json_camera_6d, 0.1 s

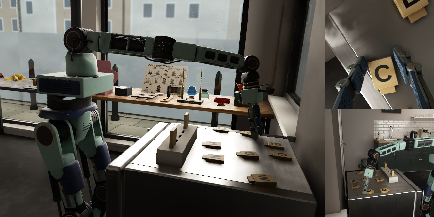R 393 95 1143, 15 98 8, -57 16 -81, 54. Base. Camera 1205, 4 -97 -22
{"arm": {"position": [0.393, 0.095, 1.143], "rotation": [0.810, -0.076, -0.582, -0.566, 0.157, -0.809], "gripper": 0.054}, "base": [0.000, 0.000, 0.000]}

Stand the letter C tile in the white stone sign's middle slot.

{"arm": {"position": [0.393, 0.096, 1.144], "rotation": [0.814, -0.078, -0.575, -0.560, 0.158, -0.814], "gripper": 0.054}, "base": [0.000, 0.000, 0.000]}
